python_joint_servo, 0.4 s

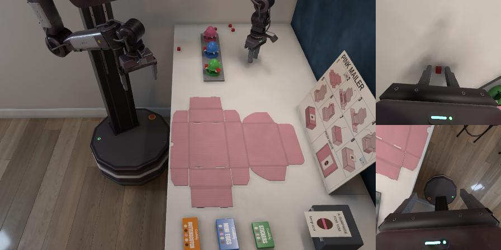R joints 3 -2 -36 110 -1 -113 37, 375 1 985, 0 0 -100, 0 -100 0, 110. L joints 5 71 -30 59 -59 -5 -102, 319 618 831, 0 0 -100, 24 -97 0, 34. Torso joints 868. Base. Camera 1199 -263 1698, -57 33 -75, 50 86 -1
right.servo_j([0.045, -0.042, -0.628, 1.919, -0.018, -1.979, 0.645])
right.gripper.move(0.110)
left.servo_j([0.087, 1.237, -0.523, 1.034, -1.035, -0.079, -1.788])
left.gripper.move(0.034)
torso.move(0.868)
base.move(0.000, 0.000, 0.000)

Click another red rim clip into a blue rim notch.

left.servo_j([0.106, 1.211, -0.537, 0.999, -1.026, -0.086, -1.813])
